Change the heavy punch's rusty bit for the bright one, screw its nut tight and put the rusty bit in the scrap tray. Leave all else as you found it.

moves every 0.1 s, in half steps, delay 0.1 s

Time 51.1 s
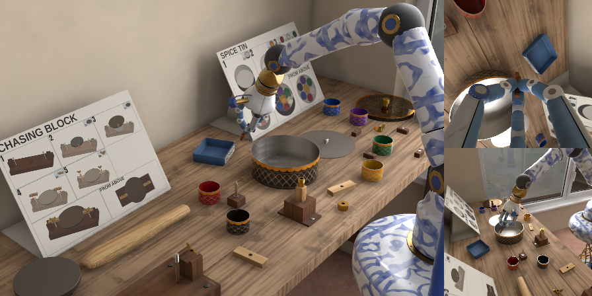C529 R513695638468588536510465593003t500490646i507504646m491505646e592605571

R442542588514530537500e447552525
R445542586514530535500e434556517
R449536572513528531500i489492492
R460528556510522526500
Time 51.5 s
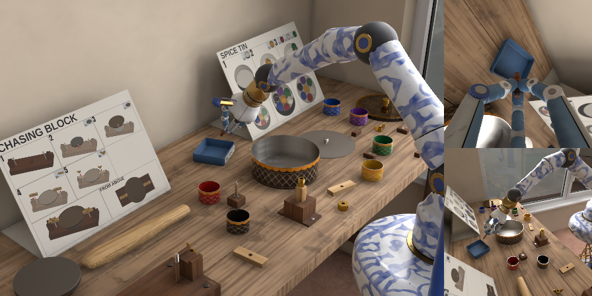C529 R501703655458575550538464585003t500490646i507504646m491505646e580617576

R476514532507512515500
hold
R498500500
hold
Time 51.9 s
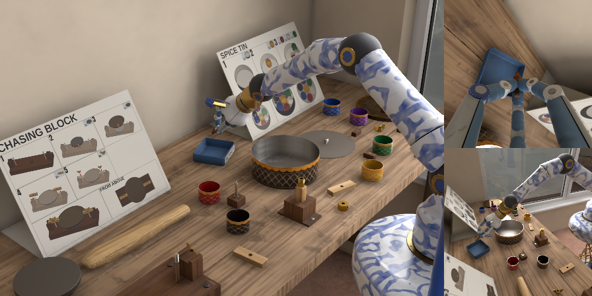C529 R498705660456571555545465582003t500490646i507504646m491505646e575620575

hold
hold
R496518510
R493538517
